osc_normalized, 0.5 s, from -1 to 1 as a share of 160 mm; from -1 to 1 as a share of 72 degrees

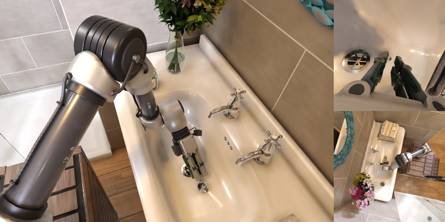R 750 72 749, 19 -71 -68, 7 -68 73, 20. Camera 516 -232 1522, 22 61 -76, 94 -33 1

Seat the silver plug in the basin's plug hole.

[-0.109, 0.091, 0.118, 0.216, -0.296, -0.188, 0.63]
